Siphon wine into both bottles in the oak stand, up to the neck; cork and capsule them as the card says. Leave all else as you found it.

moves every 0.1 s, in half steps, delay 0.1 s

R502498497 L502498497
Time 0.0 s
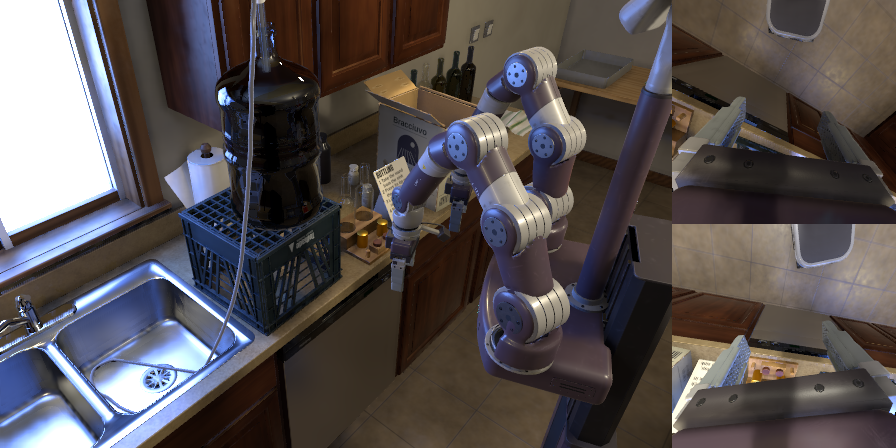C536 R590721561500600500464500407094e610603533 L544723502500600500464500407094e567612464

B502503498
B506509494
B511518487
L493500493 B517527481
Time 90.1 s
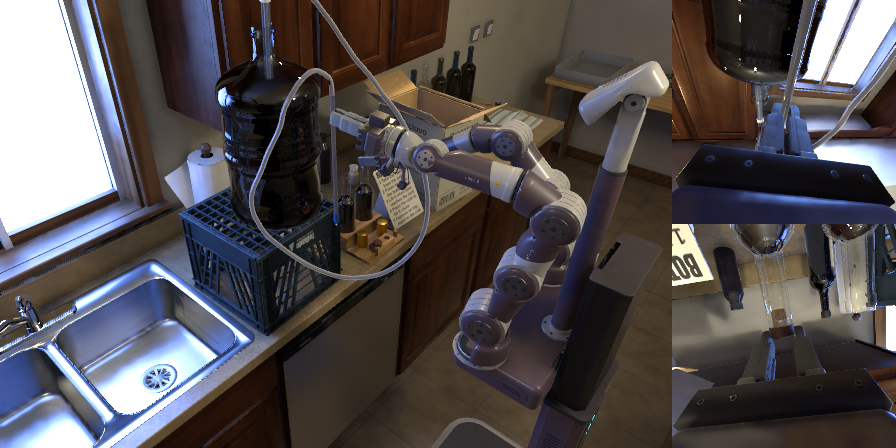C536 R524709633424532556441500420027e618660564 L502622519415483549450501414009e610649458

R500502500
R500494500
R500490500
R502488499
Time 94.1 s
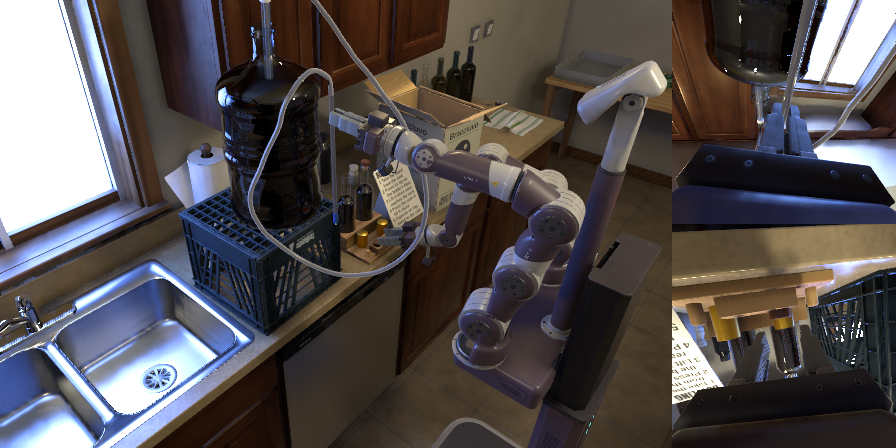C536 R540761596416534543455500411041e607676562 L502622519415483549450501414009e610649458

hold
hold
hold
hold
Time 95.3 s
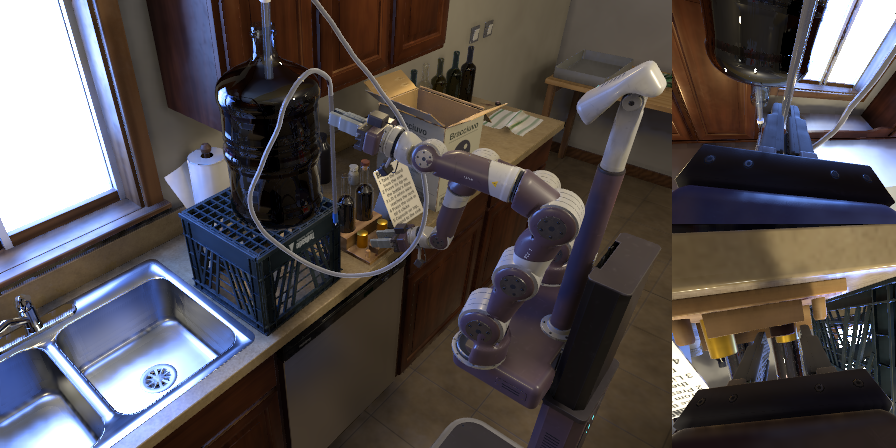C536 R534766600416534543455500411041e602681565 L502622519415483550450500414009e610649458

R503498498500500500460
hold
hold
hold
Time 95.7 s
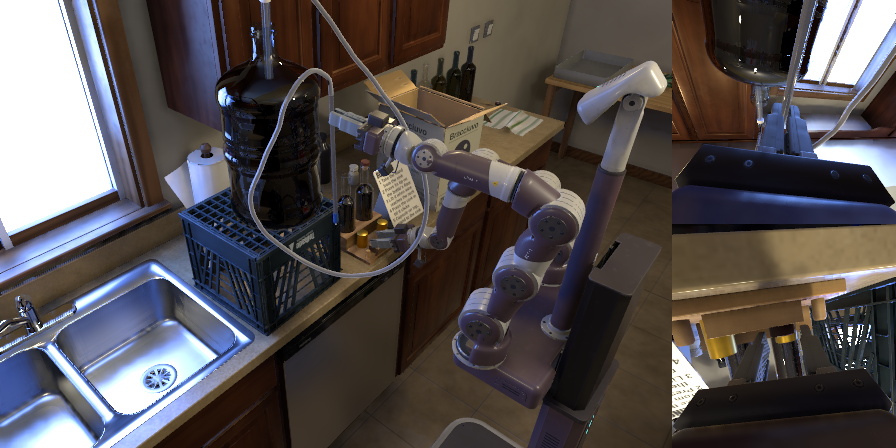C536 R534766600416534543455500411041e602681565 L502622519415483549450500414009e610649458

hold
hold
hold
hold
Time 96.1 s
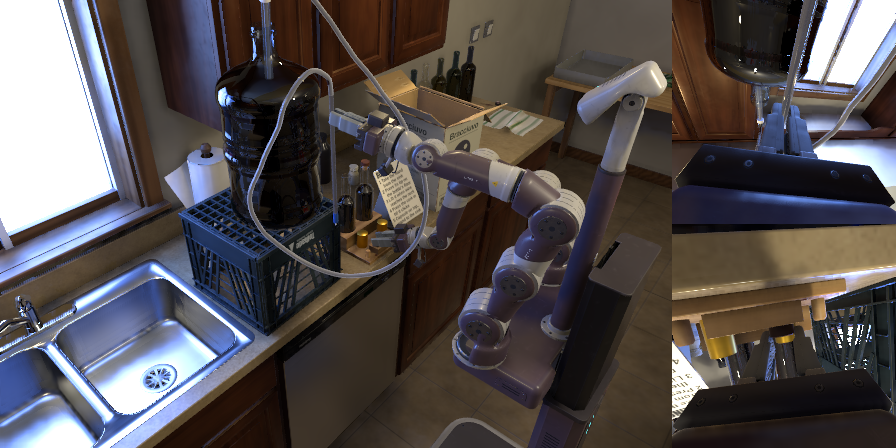C536 R534766600416534543455500411027e602681565 L502622519415483549450500414009e610649458

R503494500
R501474502
R498450501
R494430505
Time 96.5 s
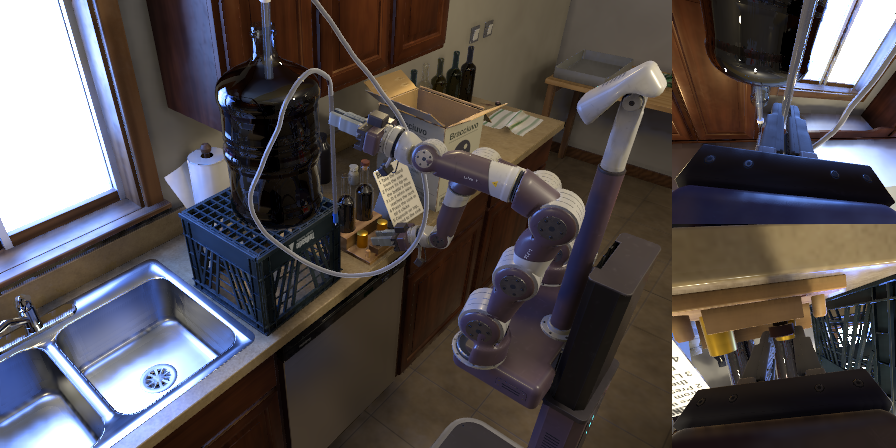C536 R533760600416534543455500411027e605677563 L502622519415483550450500414009e610649458

R485416511500502500500
R479404515
R475398516
R474396519
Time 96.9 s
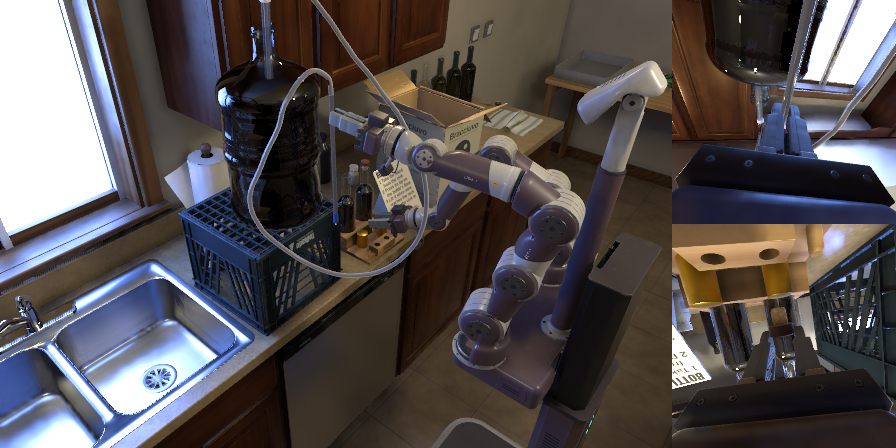C536 R529740603417534543454500411027e614665559 L502622519415483549450501414009e610649458

R474396519
R476394518
R473398517500502500500
R467406519
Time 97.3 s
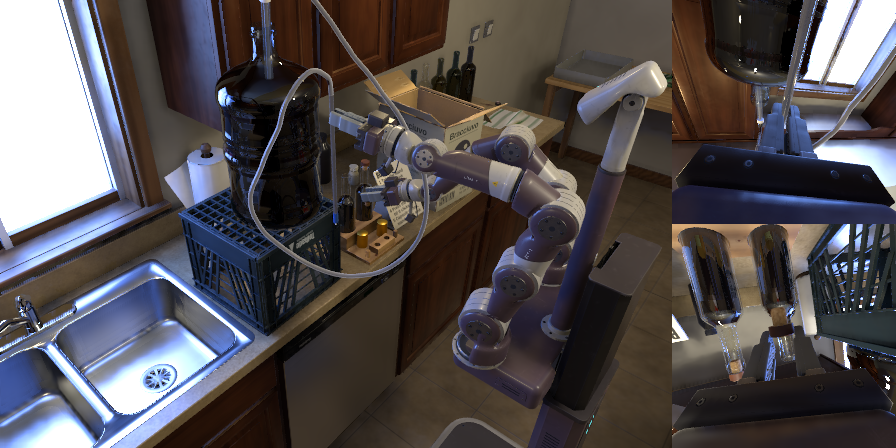C536 R523717607417534544453500412027e621658556 L502622519415483549450501414009e610649458

R462418523
R457434526
R454452526
R456472524
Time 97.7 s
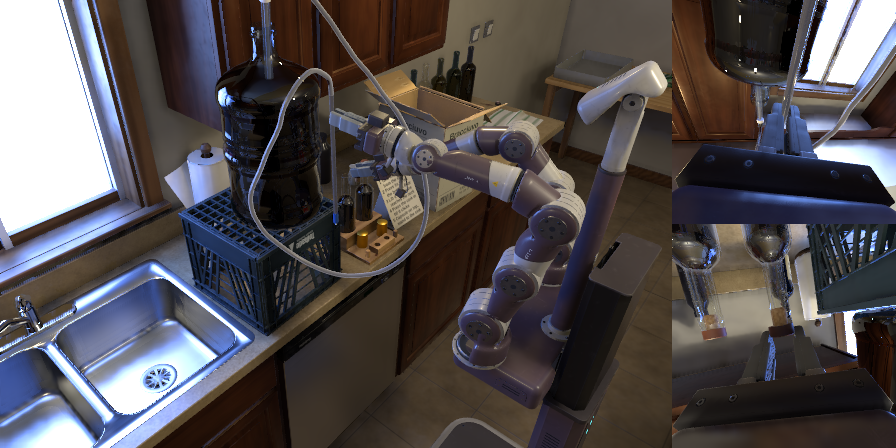C536 R513703613417535544453500412027e618658557 L502622519415483549450501414009e610649458

R462490520
R478498511
hold
R503500498
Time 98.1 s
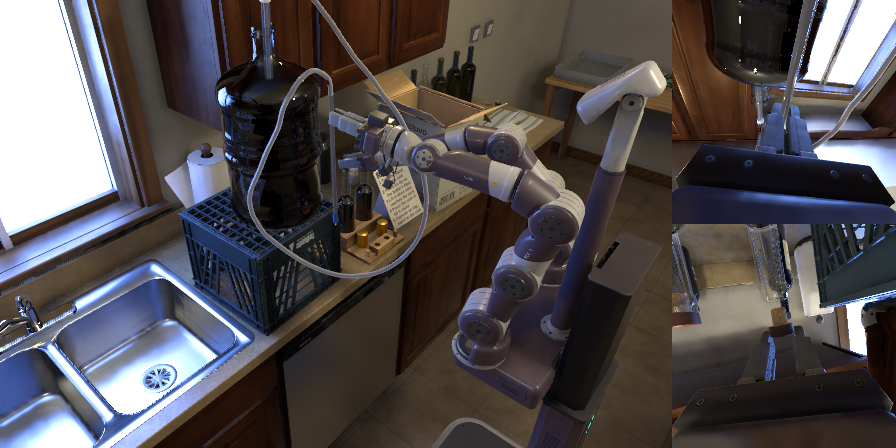C536 R507702616417535544453500412027e614661560 L502622519415483550450500414009e610649458

hold
hold
hold
hold
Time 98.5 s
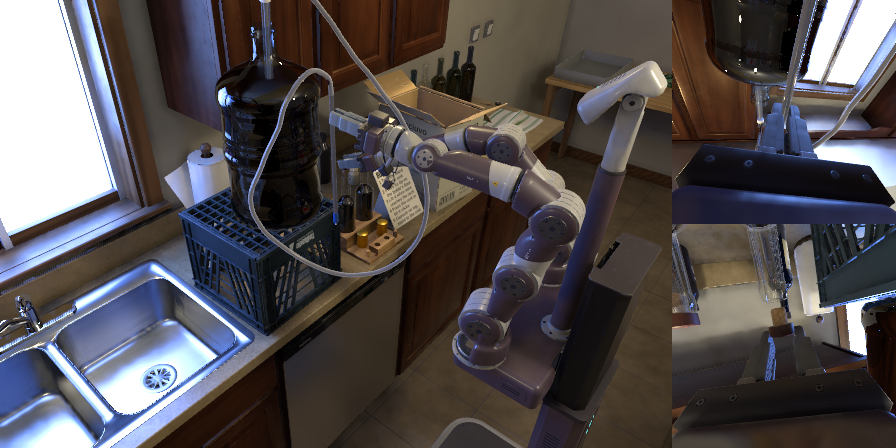C536 R507702616417534544453500412027e614661560 L502622519415483549450501414009e610649458

hold
hold
hold
hold
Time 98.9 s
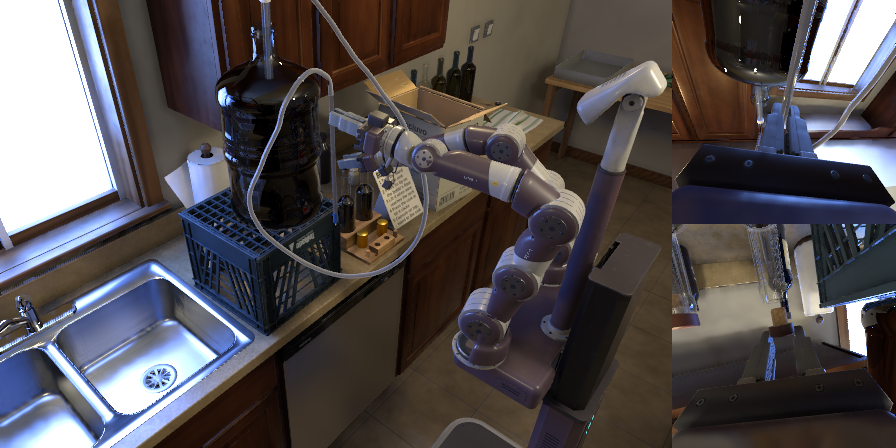C536 R507702616417534544453500412027e614661560 L502622519415483549450500414009e610649458

hold
hold
hold
hold
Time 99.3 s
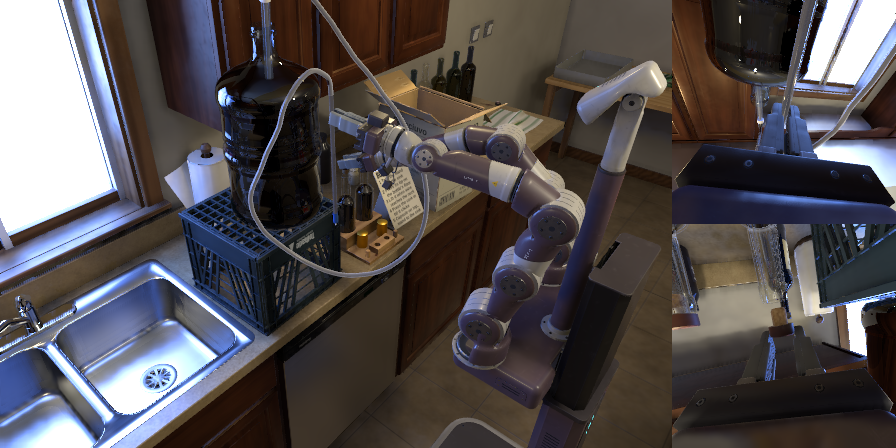C536 R507702616417534544453500412027e614661560 L502622519415483549450500414009e610649458

R506502498
R509506499
R507512500
R504516499
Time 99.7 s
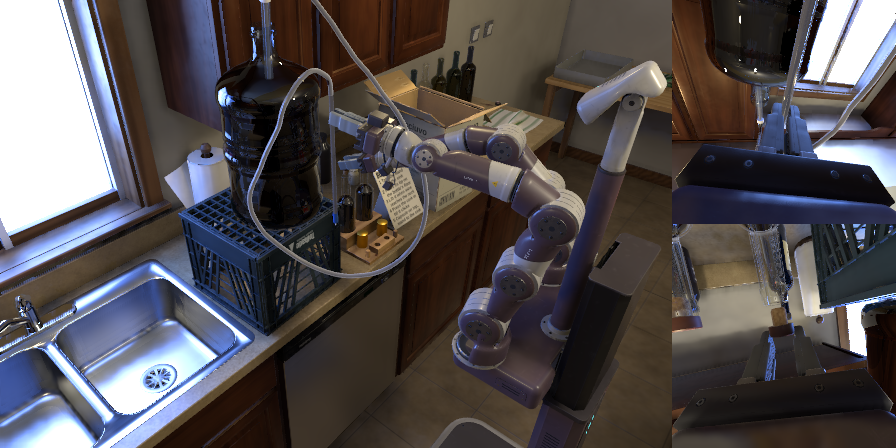C536 R508704615417534544453500412027e614661560 L502622519415483549450500414009e610649458

R502520499
R503524498
R504520499
R504516499
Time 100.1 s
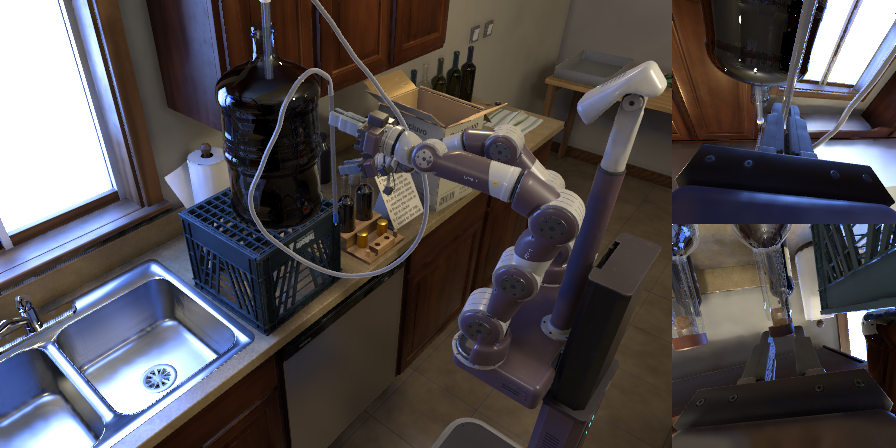C536 R508708615417534544453500412027e613662560 L502622519415483549450500414009e610649458

R504520499
R503528500
hold
hold
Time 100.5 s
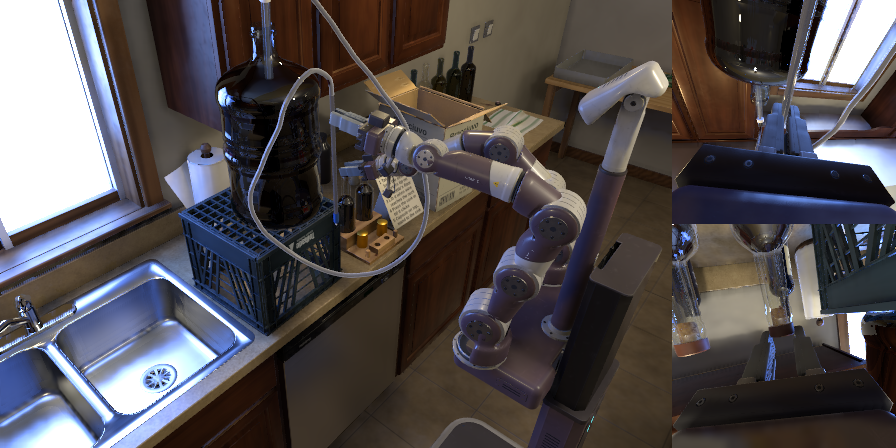C536 R508708615416531545453500412027e612663561 L502622519415483549450501414009e610648458

R500522500
R502516499
R503508500
R503502500
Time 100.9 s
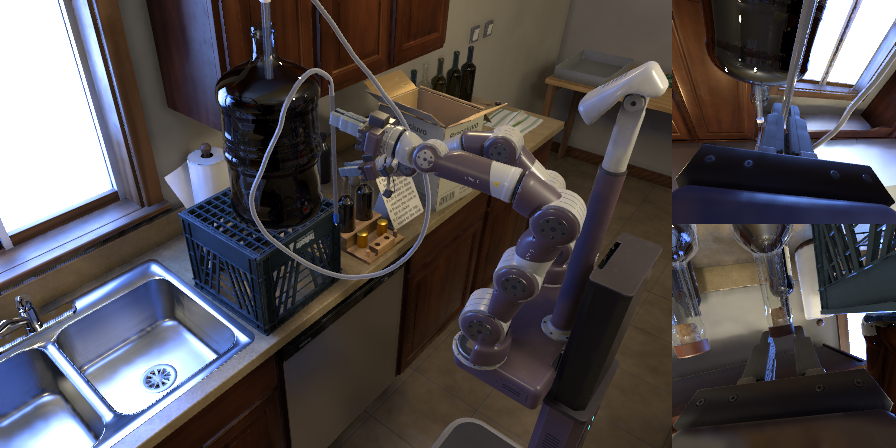C536 R508708615416532544453500412027e613662560 L502622519415483549450500414009e610649458

R502496499
R502490499
R502488499
hold
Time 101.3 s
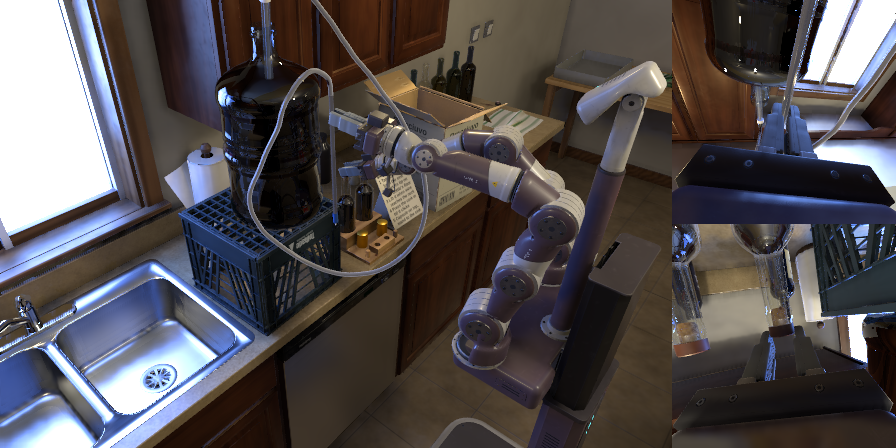C536 R508708616417535544453500412027e613662560 L502622520415483550450501414009e610649458

hold
hold
hold
hold
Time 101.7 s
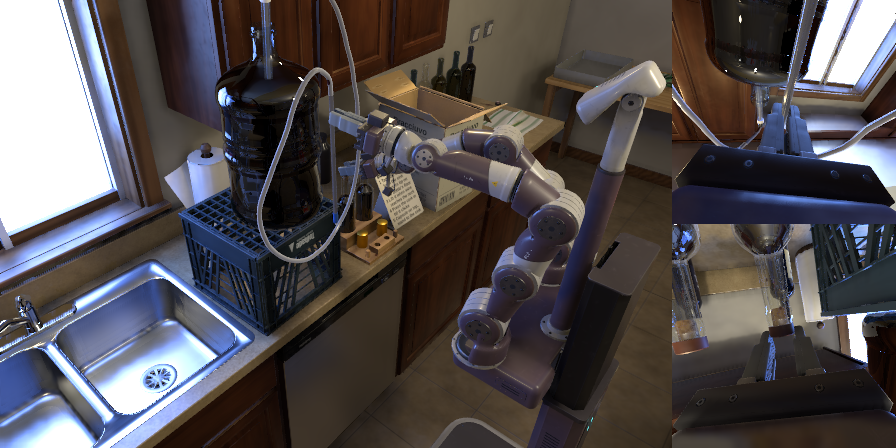C536 R508708616417535544453500412027e613662560 L502622519415483549450501414009e610649458

R504494499
hold
hold
R503494498
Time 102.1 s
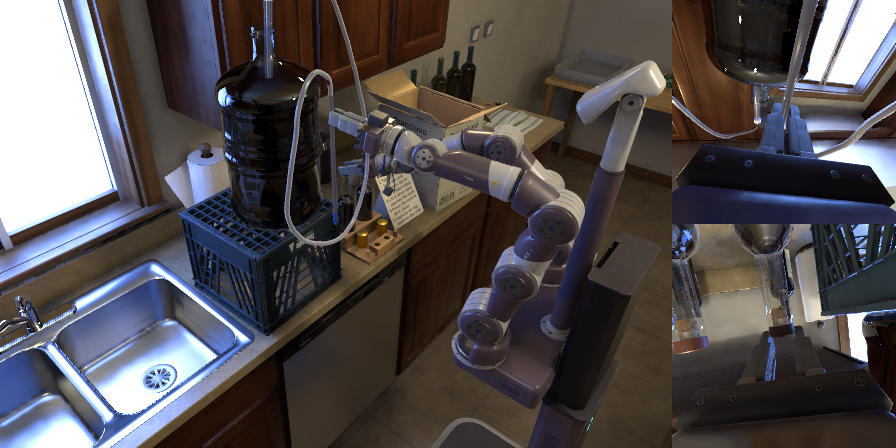C536 R508708616417535544453500412027e613662560 L502622519415483549450501414009e610649458

hold
hold
R503502498
R503508498501500502517
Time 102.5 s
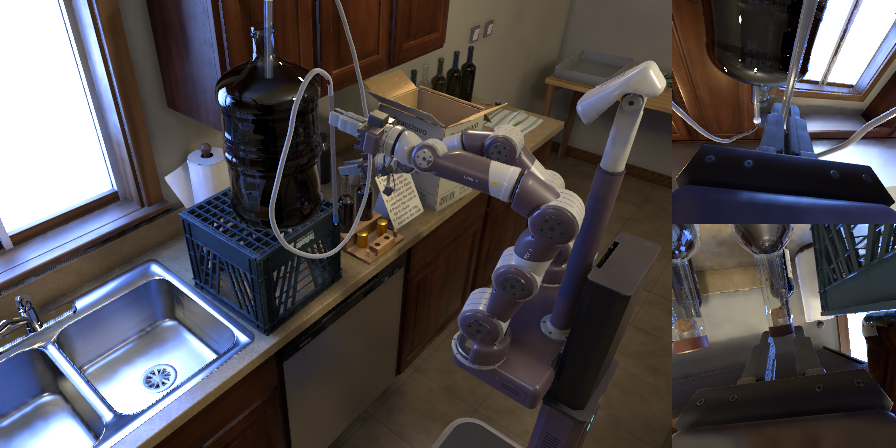C536 R508708616417535544453500412027e613662560 L502622519415483549450501414009e610649458

hold
hold
hold
R506502498
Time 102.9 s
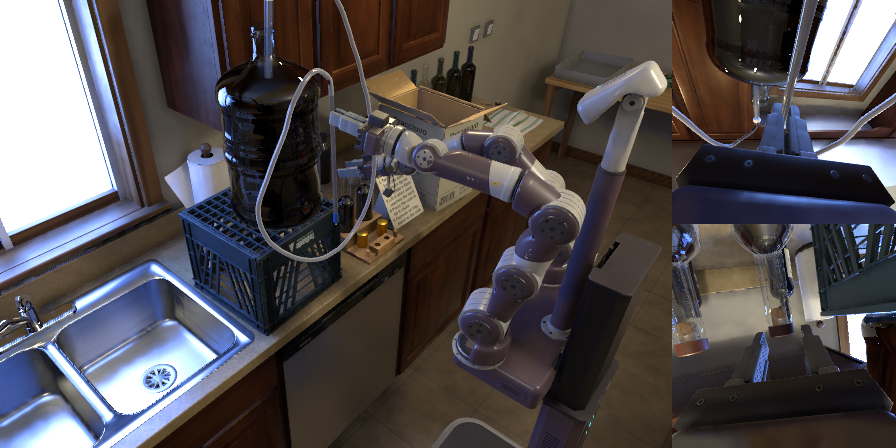C536 R508709615417534544453500412044e613662560 L502622519415483549450501414009e610649458

R523500488
R544498478
R563500467
R571508461
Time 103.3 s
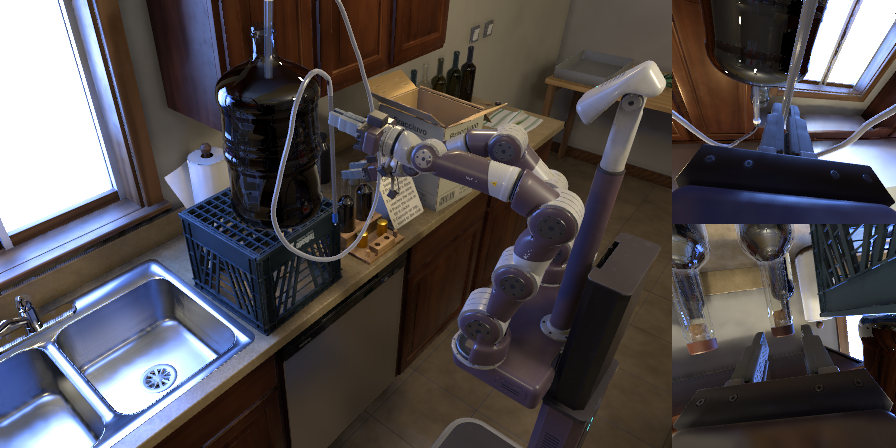C536 R517709611417533544453500412044e619658557 L502622519415483550450501414009e610649458

R565534463
R555560467499498498503
R546582472
R540594473
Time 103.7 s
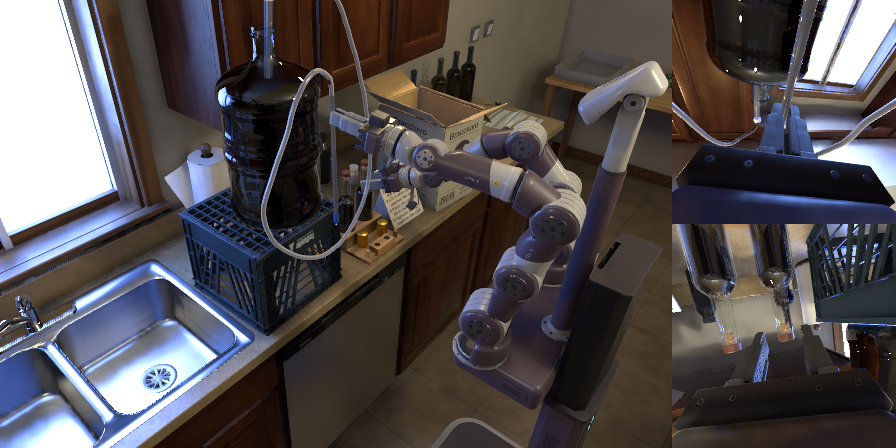C536 R528718604416534543454500411047e624657554 L502622519415483550450501414009e610649458

R539598472e469524512
R536596474500498500503e463530517
R521588485e458538520
R505578496e453544524
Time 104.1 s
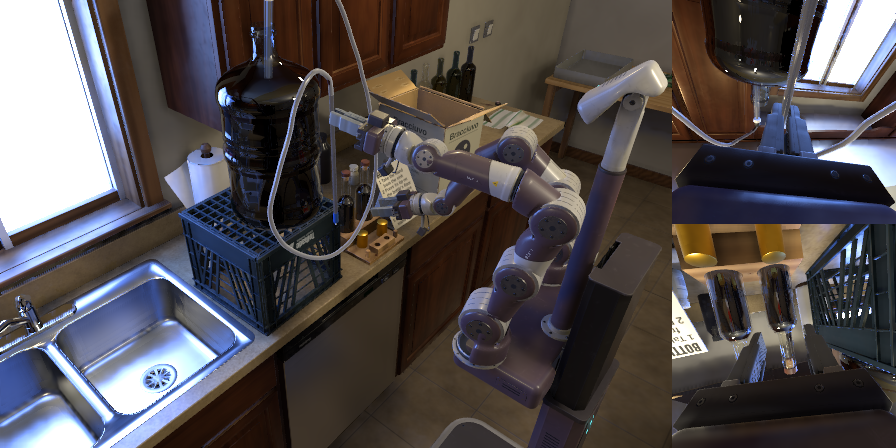C536 R535740599416534543455500411050e616664558 L502622519415483549450501414009e610649458

R483566507e449544525
R469556515
R469544515
R477532512
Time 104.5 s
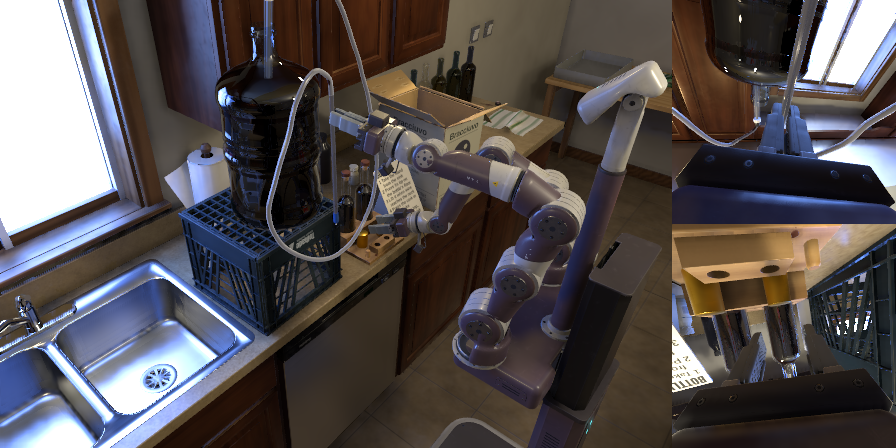C536 R530754601416534543455500411050e606674563 L502622519415483549450501414009e610649458

R489516508
hold
hold
R502498499
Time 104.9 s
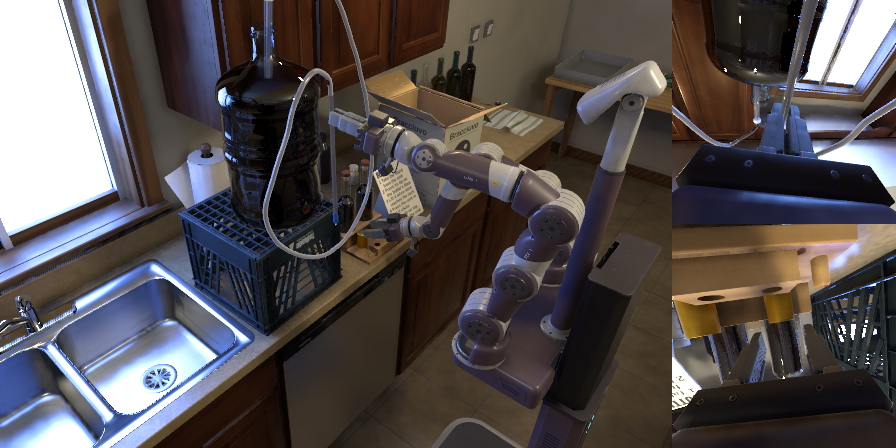C536 R528757603416534543455500411050e604676564 L502622519415483549450501414009e610649458

hold
R502498499
hold
hold
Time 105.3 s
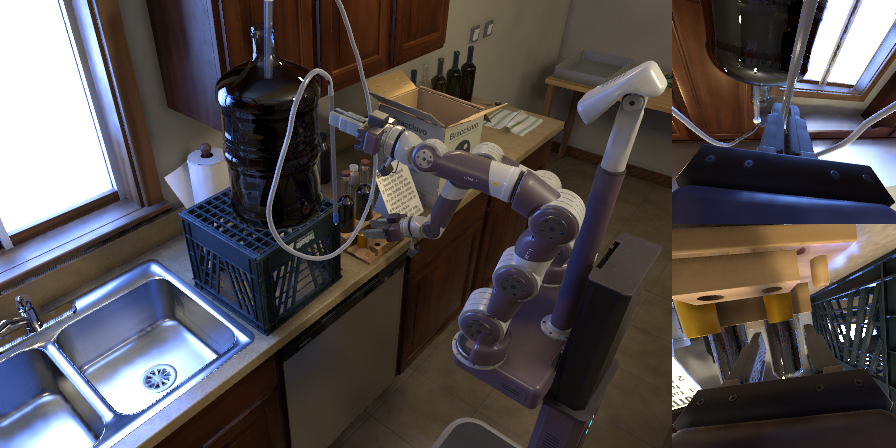C536 R528757603416534543455500411050e604676564 L502622519415483549450501414009e610649458

hold
hold
hold
R492510506
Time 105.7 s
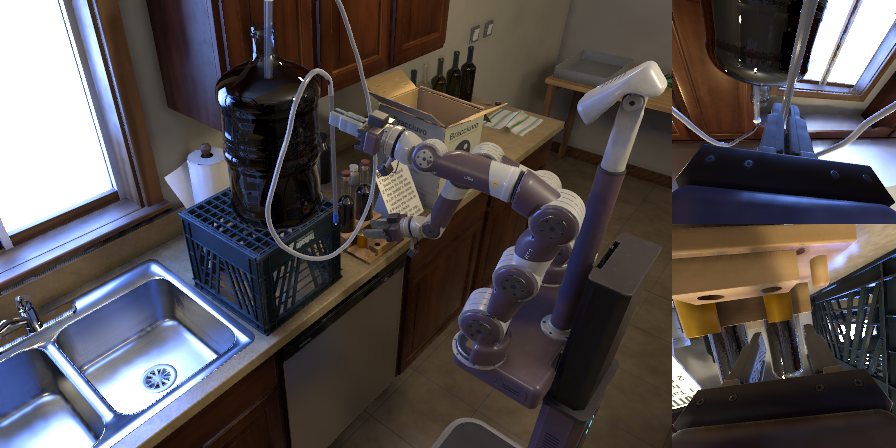C536 R528757603416534543455500411050e604676564 L502622519415483549450501414009e610649458

R481522511
R477524512
R481522511499500498500
R486518508
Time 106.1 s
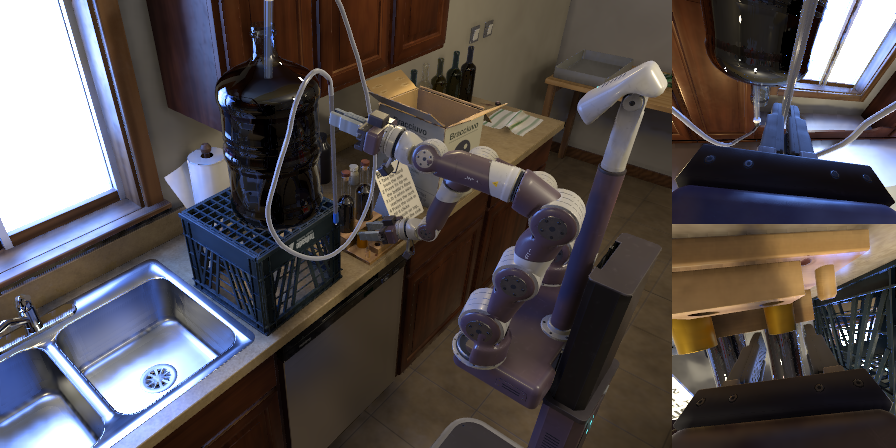C536 R523762605416534543455500411050e600682566 L502622519415483549450501414009e610649458

R491514504
R497506502
hold
hold
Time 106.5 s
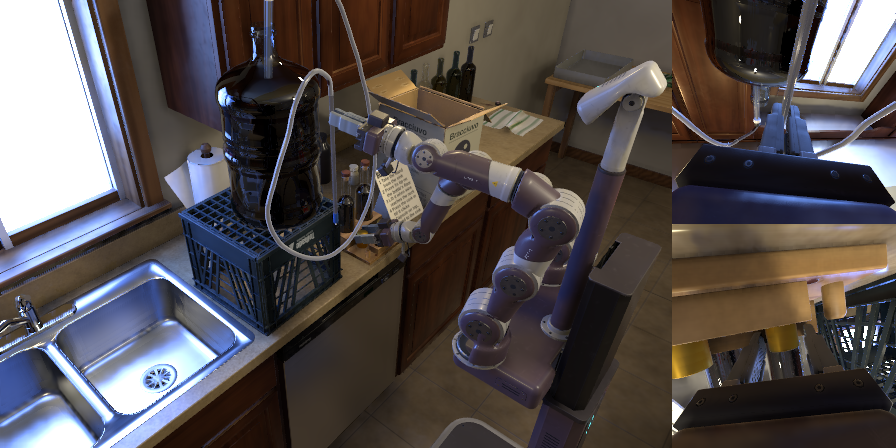C536 R521765606416535542455500411050e598684567 L502622519415483549450501414009e610649458

R502498499501500502480
hold
hold
hold
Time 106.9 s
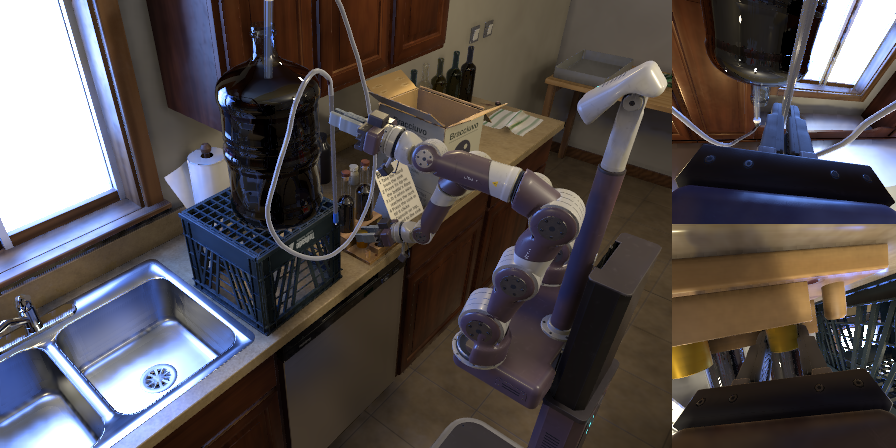C536 R521765606416534543455500411035e598684567 L502622519415483549450501414009e610649458

R504488499
R506472498500500500493
R508452497500500500504
R509434496
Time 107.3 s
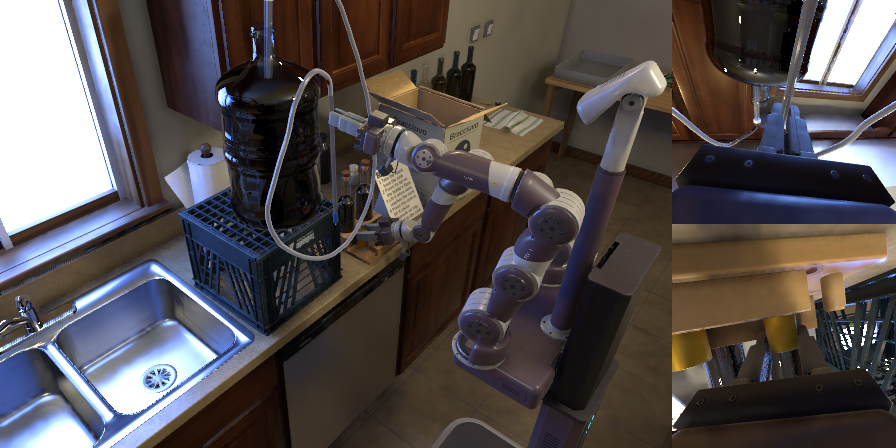C536 R522761606416534543455500411035e601680565 L502622519415483549450501414009e610649458

R508420497
R506408501
R504402502
R502396503
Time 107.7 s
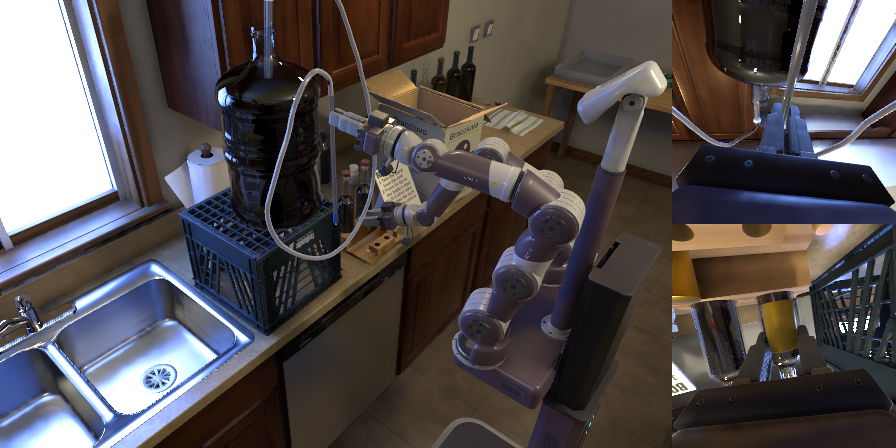C536 R523743605416534543455500411035e611667561 L502622519415483549450501414009e610649458

R501394504500502500500
R501394504
R501394504
R499396506
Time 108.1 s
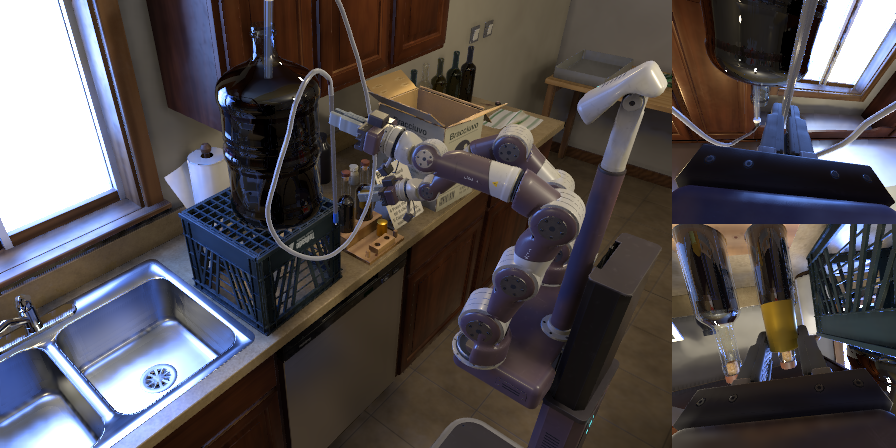C536 R523717606417534543454500411035e622657556 L502622519415483549450501414009e610649458

R490406510
R476422518
R462442523
R454462526500502500500
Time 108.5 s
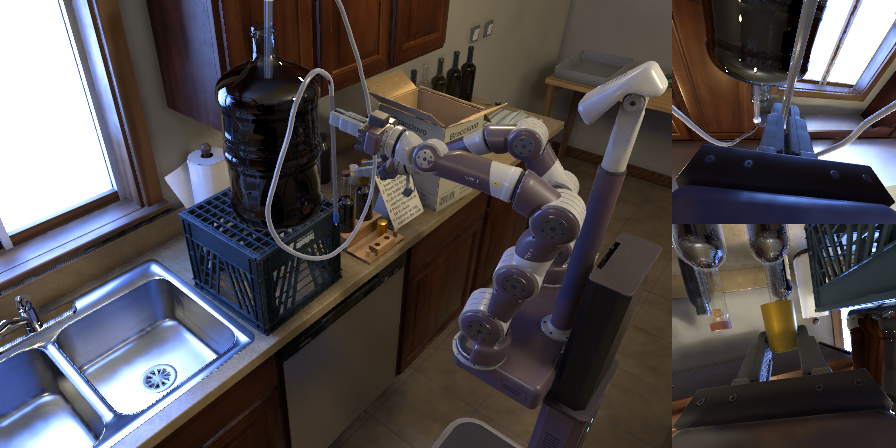C536 R520701609417535543454500411035e623655555 L502622519415483549450501414009e610649458

R452478525
R453492524
R466498517
R486500508
